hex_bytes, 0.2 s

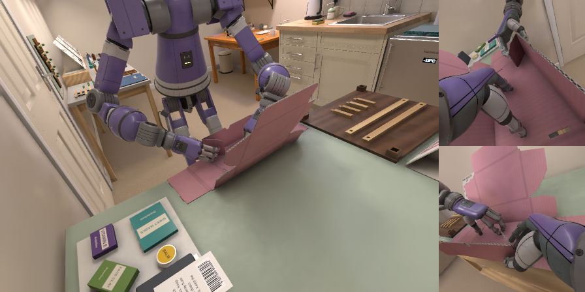R -92 443 654, 62 57 54, 64 4 -77, 30, tips 15 27 123, 21 75 125, 4 69 125, -13 71 122. L 65 464 669, 0 100 -1, 77 1 63, 85, tips 14 2 126, 21 -94 128, 4 -102 125, -12 -101 121. Base. Camera 1261, -8 56 83, 99 14 0

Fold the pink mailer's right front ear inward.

80F7E380F800800800D4B7F88387F38037CC7F57FF7D27F78007E18008008008008008008004617FF7D780D80181F80B80181680C800800800800800800
